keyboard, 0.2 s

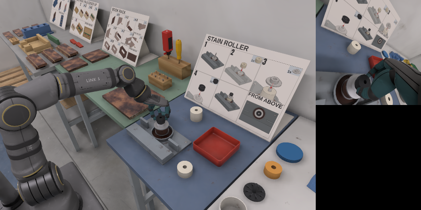R -37 536 633, 0 100 -1, 100 0 -4, 17, tips 15 17 104, 13 58 105, 5 36 58. Base. Camera 630, -5 60 80, 100 9 0

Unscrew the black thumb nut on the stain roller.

> w1 q22 x15 middle 0 0 -2
